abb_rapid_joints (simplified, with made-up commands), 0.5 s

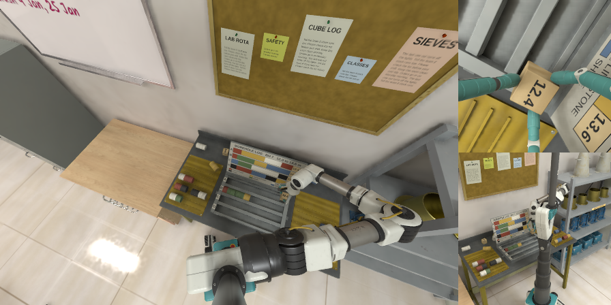R joints 35 93 -66 116 -102 61 -124, 299 -424 100, 1 1 -100, 87 -50 0, 43, tips 0 -26 198, 25 14 199, -26 14 199. Torso joints 509. Base. Head -10 59. Camera 40 -24 1191, 50 -8 -86, -17 -99 -1
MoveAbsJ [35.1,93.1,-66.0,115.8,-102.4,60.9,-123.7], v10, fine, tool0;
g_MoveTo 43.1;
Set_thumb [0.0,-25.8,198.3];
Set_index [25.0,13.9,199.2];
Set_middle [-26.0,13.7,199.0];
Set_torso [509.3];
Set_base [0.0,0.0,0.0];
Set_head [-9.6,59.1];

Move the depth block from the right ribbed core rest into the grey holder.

MoveAbsJ [32.4,89.2,-68.1,112.2,-106.4,56.9,-122.4], v100, fine, tool0;
g_MoveTo 28.1;
Set_thumb [0.0,-20.3,197.1];
Set_index [10.5,9.1,195.3];
Set_middle [-11.0,9.7,196.0];
